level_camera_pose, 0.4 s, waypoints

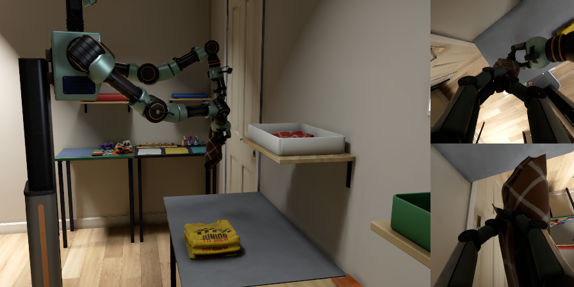R 34 316 1829, 5 72 69, -100 0 7, 0, tips 0 -4 146, 12 5 147, -12 4 148. L 28 111 1846, 20 98 2, -42 10 -90, 0, tips 0 1 144, 12 -3 146, -12 -2 146. Base. Camera 1413, 0 18 98, 100 -1 0
R508579707505572569400500507000t500500500i500500500m500500500 L507528712520598502458510410000t500500500i500500500m500500500 B500500500

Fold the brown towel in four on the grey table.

R509579707505572569400501506000t500527482i500480488m500477487 L507528712520598502461510409000t500478485i500520489m500519489
